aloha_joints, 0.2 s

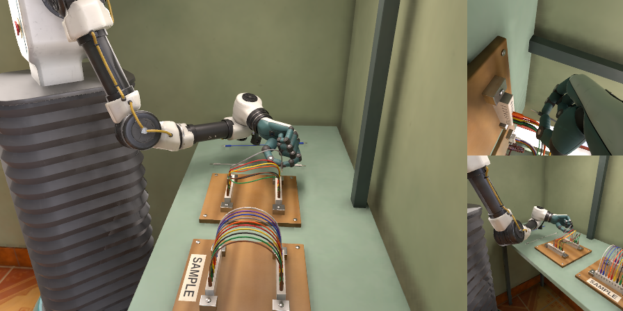R joints 8 18 79 -56 -89 21, 342 -529 76, -62 -68 -39, 72 -69 5, 0, tips 17 38 106, 19 52 109, 7 45 62, -10 43 56, -22 42 51. Torso joints 366. Base. Camera -227 -1154 513, 51 74 -44, 82 -57 -1
[0.133, 0.309, 1.380, -0.983, -1.556, 0.368, 0.00, 0.017, 0.038, 0.106, 0.019, 0.052, 0.109, 0.007, 0.045, 0.062, -0.010, 0.043, 0.056, -0.022, 0.042, 0.051, 0.366, 0.000, 0.000, 0.000]

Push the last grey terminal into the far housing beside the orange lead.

[0.107, 0.300, 1.353, -1.032, -1.520, 0.324, 0.00, 0.021, 0.060, 0.091, 0.024, 0.030, 0.089, 0.007, 0.044, 0.063, -0.010, 0.043, 0.056, -0.022, 0.042, 0.051, 0.366, 0.000, 0.000, 0.000]
